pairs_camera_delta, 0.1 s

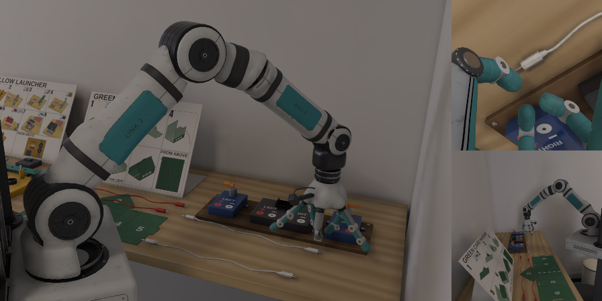R 234 208 1156, -3 94 33, 39 -30 87, 27, tips 0 -21 133, 112 -36 130, 13 17 133, -13 17 133, -112 -36 130. Base. Camera 617, 3 -94 -33

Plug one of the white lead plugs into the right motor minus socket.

position x=-16 y=+17 z=+6 rotation rx=-0.1 ry=+0.7 rz=+0.3 grip=-1 index index_x=+2 index_y=+0 index_z=-2 middle middle_x=+0 middle_y=+0 middle_z=+0 ring ring_x=+0 ring_y=+0 ring_z=+0 little little_x=-2 little_y=-1 little_z=-2 | base forward=+0 left=+0 turn_left=+0.0
